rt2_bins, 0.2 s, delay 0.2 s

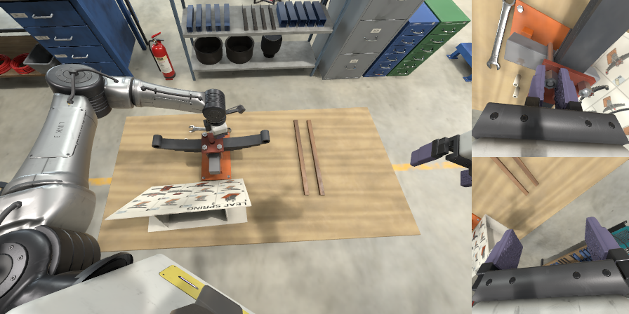R 530 -330 1237, 0 0 -100, 0 -100 0, 94. L 491 249 990, 0 0 -100, -71 -71 0, 18. Base. Camera 211 26 1595, 33 17 -93, 46 -89 0

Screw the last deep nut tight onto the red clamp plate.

0 128 128 128 128 128 128 0 128 128 128 128 128 128 165 128 128 128
